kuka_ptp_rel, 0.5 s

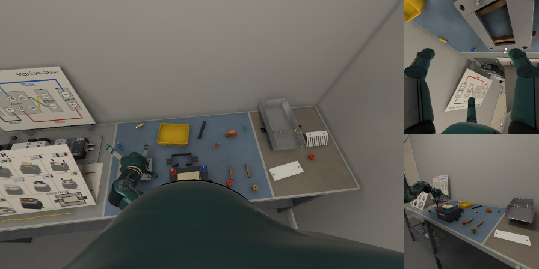R joints -47 -3 104 -53 -73 -47, 468 244 977, 68 43 -59, -48 87 8, 148, tips 0 -84 153, 73 42 153, -73 42 152. Torso joints 809. Base. Camera 100 -11 1688, 51 -8 -86, -16 -99 0

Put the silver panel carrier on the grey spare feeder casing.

PTP_REL {A1 4.40, A2 19.67, A3 -16.95, A4 10.43, A5 -22.82, A6 -27.68}
